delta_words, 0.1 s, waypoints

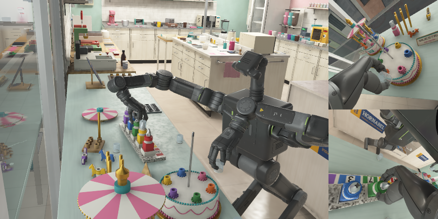R -109 614 1462, 0 100 -1, 99 0 -15, 34, tips 15 21 125, 24 71 126, 6 71 125, -10 40 66, -21 39 59. L 224 560 980, 0 100 0, 78 0 62, 26, tips 15 -26 124, 23 -67 125, 6 -68 125, -10 -43 56, -22 -41 51. Base. Camera 724, 2 35 94, 100 -5 0

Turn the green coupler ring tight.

R right 0 tipaway 0 close 15t500506498i499498499m500499499r500500500l500500500 L near 1 cw 1 close 15t501482495i499510497m500510496r500500500l501500500 B500500500
